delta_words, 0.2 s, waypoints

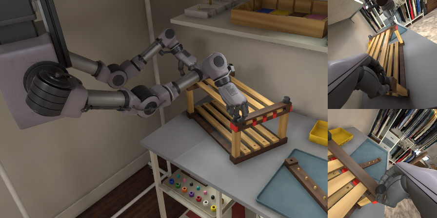R 213 693 988, 1 100 0, 58 0 -82, 23, tips 14 28 124, 22 66 125, 5 67 125, -11 40 65, -27 38 59. L 47 693 1350, 1 100 0, -83 0 55, 23, tips 15 -28 124, 22 -66 125, 5 -65 125, -11 -40 65, -27 -37 59. Base. Camera 924, -6 54 84, 99 11 0

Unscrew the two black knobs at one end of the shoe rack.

R right 0 ccw 18 close 15t502512496i499494498m500494498r500500497l500500498 L near 1 ccw 18 close 16t501485496i499507498m500508497r500500497l500500499 B500500500
